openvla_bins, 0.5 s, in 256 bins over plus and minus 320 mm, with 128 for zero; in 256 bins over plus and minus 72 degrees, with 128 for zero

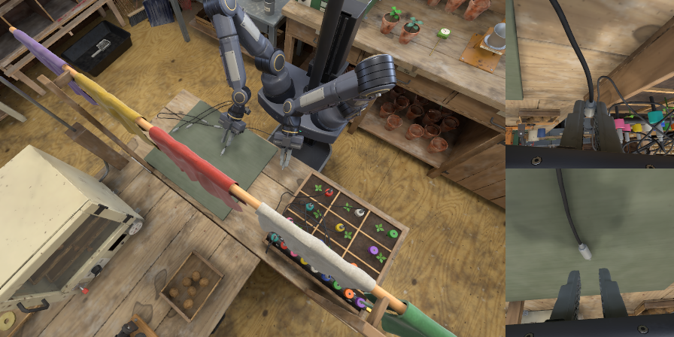R -121 -122 1074, -34 77 53, 80 54 -26, 20. L 130 -23 976, -13 94 32, 93 23 -29, 10. Base. Camera 1018, -5 -38 -92

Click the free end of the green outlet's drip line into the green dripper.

122 136 135 127 121 110 46 128 128 128 128 128 128 0 128 128 128
